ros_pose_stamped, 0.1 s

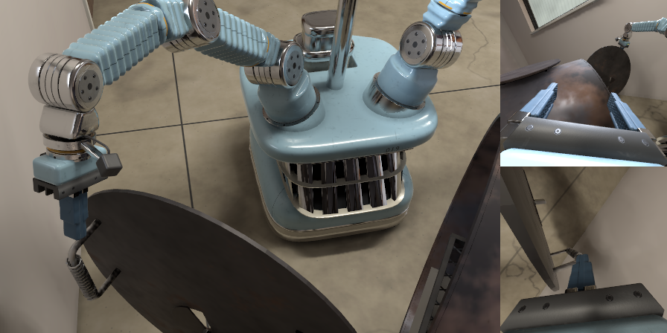R 560 -620 670, 42 -17 -89, 68 -59 43, 0. L 460 246 770, 53 -85 -7, -79 -46 -40, 94. Camera 1015 -435 1283, -65 12 -75, 18 98 0
right_pose: {position: {x: 0.5598, y: -0.6202, z: 0.6702}, orientation: {x: 0.877, y: 0.420, z: 0.159, w: 0.171}}
right_gripper: {position: 0.0000}
left_pose: {position: {x: 0.4598, y: 0.2456, z: 0.7697}, orientation: {x: 0.553, y: -0.477, z: 0.652, w: 0.203}}
left_gripper: {position: 0.0940}

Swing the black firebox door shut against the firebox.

right_pose: {position: {x: 0.5599, y: -0.6200, z: 0.6700}, orientation: {x: 0.877, y: 0.420, z: 0.159, w: 0.170}}
right_gripper: {position: 0.0004}
left_pose: {position: {x: 0.4598, y: 0.2456, z: 0.7698}, orientation: {x: 0.553, y: -0.477, z: 0.652, w: 0.203}}
